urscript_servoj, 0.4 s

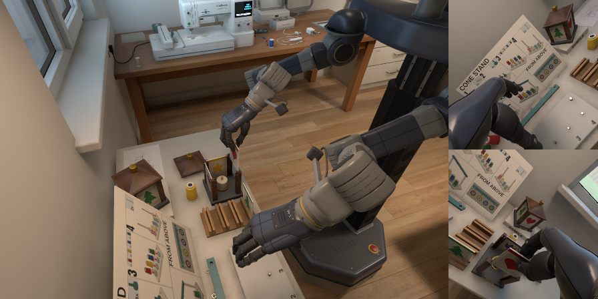R joints 27 67 -66 100 30 -96 57, 551 -103 194, 8 -1 -100, 99 -10 8, 0, tips 15 40 124, 24 54 125, 6 54 125, -10 42 56, -22 42 51. L joints -11 72 43 66 -17 -98 -48, 652 241 231, 0 0 -100, -92 40 0, 96, tips 15 12 123, 21 -106 124, 4 -106 125, -12 -107 122, -28 -104 102. Torso joints 522. Camera 834 446 728, -31 -68 -67, -90 43 -2
servoj([0.4760, 1.1639, -1.1555, 1.7502, 0.5308, -1.6824, 1.0024]) # right
rq_move(255) # right
set_thumb([0.015, 0.040, 0.124]) # right
set_index([0.024, 0.054, 0.125]) # right
set_middle([0.006, 0.054, 0.125]) # right
set_ring([-0.010, 0.042, 0.056]) # right
set_little([-0.022, 0.042, 0.051]) # right
servoj([-0.1902, 1.2557, 0.7457, 1.1495, -0.3004, -1.7067, -0.8367]) # left
rq_move(0) # left
set_thumb([0.015, 0.012, 0.123]) # left
set_index([0.021, -0.106, 0.124]) # left
set_middle([0.004, -0.106, 0.125]) # left
set_ring([-0.012, -0.107, 0.122]) # left
set_little([-0.028, -0.104, 0.102]) # left
set_torso([0.522])

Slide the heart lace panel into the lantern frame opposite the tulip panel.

servoj([0.5040, 1.1095, -1.2246, 1.7478, 0.4823, -1.6184, 1.0230]) # right
set_thumb([0.016, 0.052, 0.120]) # right
set_index([0.023, 0.048, 0.123]) # right
set_middle([0.006, 0.049, 0.123]) # right
set_ring([-0.010, 0.042, 0.057]) # right
servoj([-0.1895, 1.2592, 0.7445, 1.1482, -0.3017, -1.7090, -0.8357]) # left
set_torso([0.520])
